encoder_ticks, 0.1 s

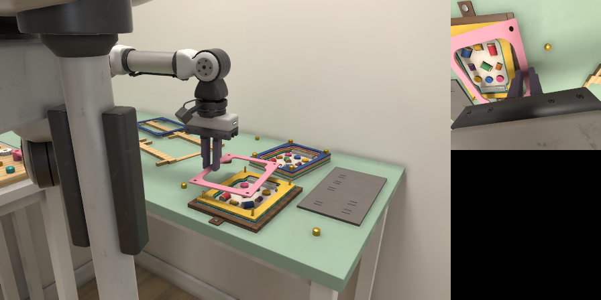R joints -39 104 75 136 69 91 93, 509 -166 61, 0 1 -100, 21 98 1, 14. Torso joints 543. Base. Camera -205 -377 371, 91 23 -35, 25 -97 1
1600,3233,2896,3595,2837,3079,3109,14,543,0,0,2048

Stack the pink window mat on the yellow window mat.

1658,3231,2904,3586,2842,3073,3137,8,543,0,0,2048
